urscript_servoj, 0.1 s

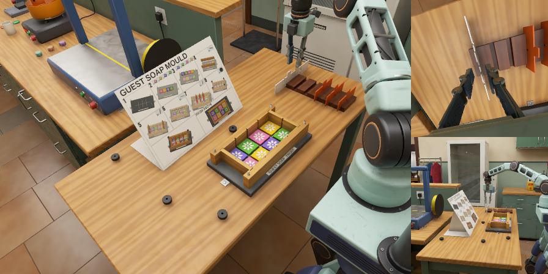R joints 46 62 13 49 -13 71 55, 540 -435 107, -1 0 -100, -100 0 1, 29. Torso joints 412. Base. Camera -33 522 774, 56 -44 -70, -69 -72 -10
servoj([0.8003, 1.0736, 0.2350, 0.8470, -0.2194, 1.2468, 0.9551])
rq_move(201)
set_torso([0.412])
set_base([0.000, 0.000, 0.0000])

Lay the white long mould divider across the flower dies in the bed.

servoj([0.7979, 1.0848, 0.2323, 0.8519, -0.2201, 1.2289, 0.9560])
